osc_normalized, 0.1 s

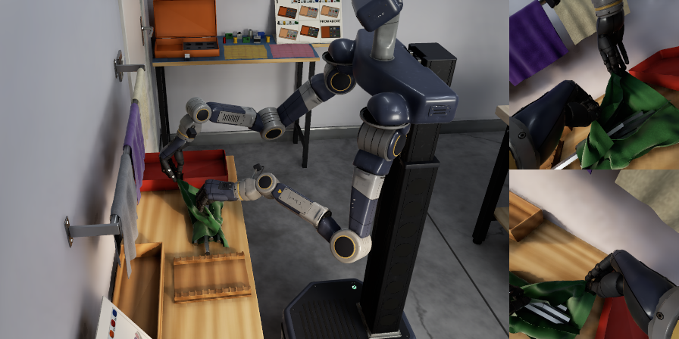R 636 -100 121, -13 18 -98, 99 0 -13, 0, tips 15 41 125, 25 50 126, 4 50 125, -13 47 121, -27 49 110. L 553 6 87, 53 -23 -82, -82 12 -56, 0, tips 15 -43 124, 23 -50 126, 4 -47 126, -12 -47 122, -28 -48 110. Base. Camera 557 1322 1057, -11 -83 -54, -99 12 1

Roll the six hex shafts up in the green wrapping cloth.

[0.000, 0.000, 0.000, 0.000, 0.000, 0.000, 1.00, 0.000, 0.000, 0.000, 0.000, 0.000, 0.000, 0.000, 0.000, 0.000, 0.000, 0.000, 0.000, 0.000, 0.000, 0.000, 0.042, 0.034, 0.031, 0.004, 0.081, -0.005, 1.00, 0.000, 0.000, 0.000, 0.000, 0.000, 0.000, 0.000, 0.000, 0.000, 0.000, 0.000, 0.000, 0.000, 0.000, 0.000, 0.000, 0.000, 0.000]
